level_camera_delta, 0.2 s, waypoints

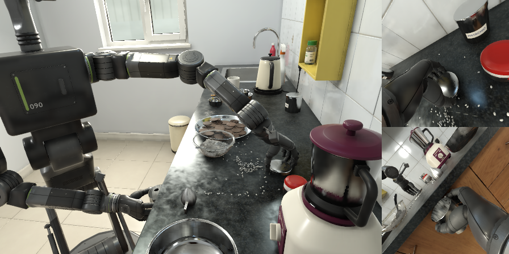R -138 557 654, 84 9 54, 54 0 -84, 68, tips 14 5 124, 20 88 125, 4 89 125, -12 89 121, -28 89 109. L 270 484 686, -1 100 1, -98 -1 -19, 72, tips 14 -2 124, 22 -89 125, 4 -89 125, -13 -82 121, -28 -84 109. Camera 1410, -3 42 91, 100 6 0

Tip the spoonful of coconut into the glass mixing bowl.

R500500500500500500485t501522498i500488500m501494499r500496500l500500500 L460499506500494500485t502469498i499518499m500509499r500503499
